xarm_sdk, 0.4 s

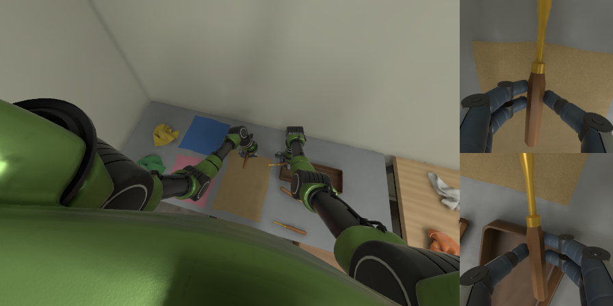R 528 -183 884, 0 0 -100, 92 40 0, 15, tips 0 -16 145, 12 16 146, -12 16 146. L 508 39 885, 0 0 -100, 3 -100 0, 15, tips 0 15 145, 12 -17 147, -12 -17 147. Base. Head 18 66. Camera 88 16 1822, 39 13 -91, 30 -95 0
right.set_servo_cartesian([527.7, -183.2, 883.9, 180.0, 0.1, 113.8])
right.set_gripper_position(101)
right.move_thumb(0.0, -16.3, 144.7)
right.move_index(11.5, 15.9, 146.4)
right.move_middle(-11.5, 15.8, 146.5)
left.set_servo_cartesian([508.2, 39.4, 884.8, -179.9, 0.1, 1.4])
left.set_gripper_position(102)
left.move_thumb(0.0, 15.4, 144.7)
left.move_index(11.5, -16.8, 146.5)
left.move_middle(-11.5, -16.6, 146.6)
base.move(0.0, 0.0, 0.0)
head.move(17.8, 65.6)

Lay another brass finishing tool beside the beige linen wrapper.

right.set_servo_cartesian([530.8, -182.2, 882.9, 180.1, 0.1, 113.8])
right.set_gripper_position(2)
right.move_thumb(0.0, -2.9, 139.5)
right.move_index(11.5, 2.3, 141.5)
right.move_middle(-11.5, 2.2, 141.5)
left.set_servo_cartesian([485.8, 38.3, 880.2, -179.9, 0.2, -9.5])
left.set_gripper_position(2)
left.move_thumb(0.0, 2.4, 140.6)
left.move_index(11.5, -3.9, 141.9)
left.move_middle(-11.5, -3.8, 141.0)
base.move(0.4, 0.1, 0.0)
